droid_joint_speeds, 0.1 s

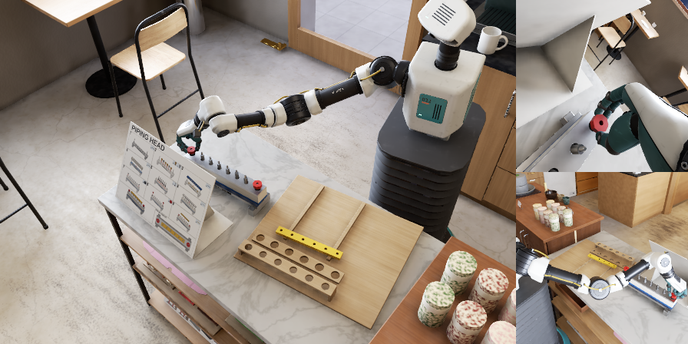R joints 49 51 58 9 -85 48, 466 -729 925, 0 1 -100, 22 -98 -1, 21, tips 6 29 123, 24 63 124, 6 66 124, -10 42 56, -22 42 51. Torso joints 264. Base. Camera 1431 194 2160, -57 -38 -73, -50 86 -6

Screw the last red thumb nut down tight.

[0.63, -0.31, -0.85, -0.88, -0.14, 0.84, 0.95, 0.021, 0.001, -0.002, 0.000, 0.000, 0.000, -0.007, -0.016, -0.009, 0.002, 0.019, -0.010, 0.000, 0.000, 0.000, 0.000, 0.000, 0.000, 0.00]
